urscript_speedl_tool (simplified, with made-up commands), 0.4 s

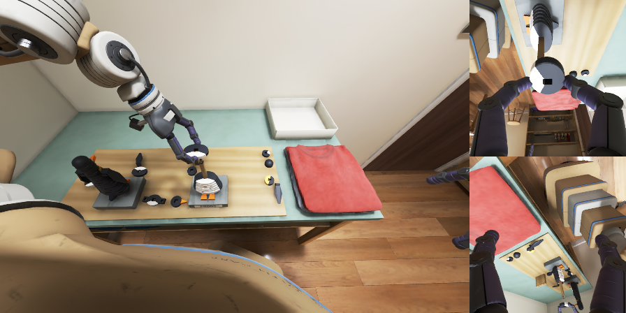R 406 293 109, -28 96 -1, -50 -15 -85, 126, tips 0 -74 146, 0 74 147. L -107 321 275, 39 92 2, -1 -2 100, 40, tips 0 28 145, 0 -28 146. Base. Head 20 52. Camera 1358, 0 79 61, 100 0 0

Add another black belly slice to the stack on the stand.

right: speedl(in_tool([0.000, -0.001, 0.000, 0.00, 0.00, 0.00]), a=5)
right: rq_move(0)
right: set_thumb([0.000, 0.000, 0.000])
right: set_index([0.000, 0.000, 0.000])
left: speedl(in_tool([-0.002, -0.017, 0.029, 0.00, 0.02, -0.04]), a=5)
left: rq_move(205)
left: set_thumb([0.000, 0.000, 0.000])
left: set_index([0.000, 0.000, 0.000])
set_base([0.000, 0.000, 0.000])
set_head([0.00, 0.00])
